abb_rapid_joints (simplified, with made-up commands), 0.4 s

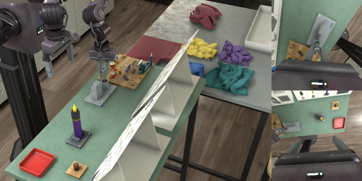R joints 164 36 -146 100 -85 51 128, 441 -289 328, 0 0 -100, 0 -100 0, 110. L joints 120 10 -115 102 -65 25 111, 436 2 114, 0 0 -100, -94 -35 0, 23. Torso joints 750. Base. Camera 1134 -1083 1047, -34 69 -63, 90 44 0
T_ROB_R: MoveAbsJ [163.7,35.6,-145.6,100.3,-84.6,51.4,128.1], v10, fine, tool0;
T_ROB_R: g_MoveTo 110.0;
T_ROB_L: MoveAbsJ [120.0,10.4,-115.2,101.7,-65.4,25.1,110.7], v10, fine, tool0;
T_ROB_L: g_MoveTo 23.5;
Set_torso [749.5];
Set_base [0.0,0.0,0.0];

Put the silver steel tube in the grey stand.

T_ROB_L: MoveAbsJ [118.7,10.2,-115.8,101.6,-64.8,23.8,110.8], v30, fine, tool0;
T_ROB_L: g_MoveTo 13.7;
Set_base [0.0,0.1,0.0];
